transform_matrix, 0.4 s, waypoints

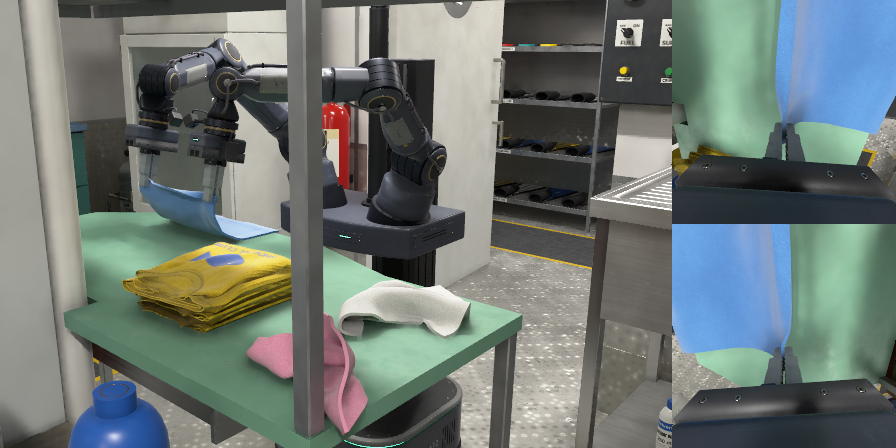R 631 -133 967, 23 0 -97, 97 1 23, 3. L 630 91 967, 23 0 -97, -97 -1 -23, 4. Base. Camera 1480 1181 1267, -72 -64 -26, -66 75 0
right matrix: -0.012 0.974 0.227 0.631 1.000 0.012 0.003 -0.133 0.000 0.227 -0.974 0.967; gripper: 0.003
left matrix: 0.008 -0.973 0.232 0.630 -1.000 -0.008 -0.002 0.091 0.004 -0.232 -0.973 0.967; gripper: 0.004
base: 0.000 0.000 0.000

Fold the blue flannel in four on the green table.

right matrix: -0.006 0.945 0.326 0.610 1.000 0.004 0.005 -0.133 0.004 0.326 -0.945 0.970; gripper: 0.000
left matrix: 0.007 -0.946 0.325 0.609 -1.000 -0.008 -0.003 0.091 0.006 -0.324 -0.946 0.970; gripper: 0.000
